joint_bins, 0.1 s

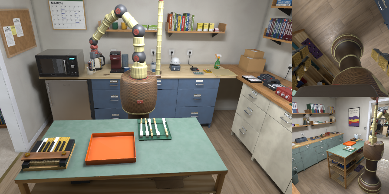R joints 117 1 35 101 1 43 7, -190 -430 275, 1 0 -100, -82 58 -1, 132. Torso joints 399. Base. Camera 1744 -124 853, -90 10 -42, 10 99 2

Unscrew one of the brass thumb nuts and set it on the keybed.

128 128 128 128 128 128 128 255 128 129 108 128
